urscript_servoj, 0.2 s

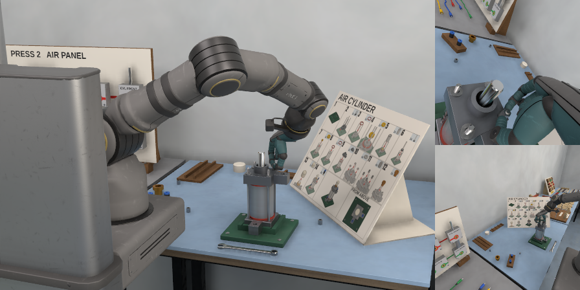R joints 98 55 66 98 -13 53 -67, 400 -232 947, -9 14 -99, 84 54 0, 6, tips 17 26 90, 15 51 92, 6 38 53. Torso joints 583. Base. Camera -973 -618 1414, 90 35 -27, 35 -94 -2
servoj([1.7045, 0.9672, 1.1512, 1.7130, -0.2344, 0.9190, -1.1673])
rq_move(236)
set_thumb([0.017, 0.026, 0.090])
set_index([0.015, 0.051, 0.092])
set_middle([0.006, 0.038, 0.053])
set_torso([0.583])
set_base([0.000, 0.000, 0.0000])

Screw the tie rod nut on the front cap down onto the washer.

servoj([1.4636, 1.1297, 1.1417, 1.3768, -0.3625, 1.3958, -1.5323])
rq_move(225)
set_thumb([0.017, 0.023, 0.090])
set_index([0.015, 0.054, 0.091])
set_middle([0.006, 0.037, 0.053])
set_base([0.000, 0.000, -0.0002])
